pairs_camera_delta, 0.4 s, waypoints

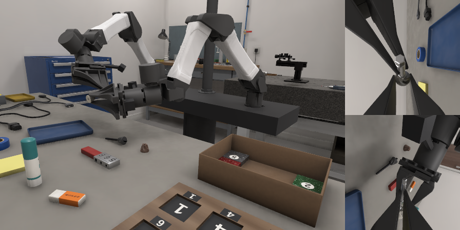R -210 -82 740, 39 75 -54, 36 -66 -66, 5. L -236 -51 689, -96 16 -21, 4 87 49, 21. Camera 1067, 2 -96 -28

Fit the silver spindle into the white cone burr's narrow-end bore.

R: position x=-1 y=+1 z=+0 rotation rx=-0.4 ry=+0.2 rz=+0.3 grip=-5 | L: position x=+0 y=+2 z=+0 rotation rx=+0.1 ry=-0.3 rz=-0.3 grip=-10
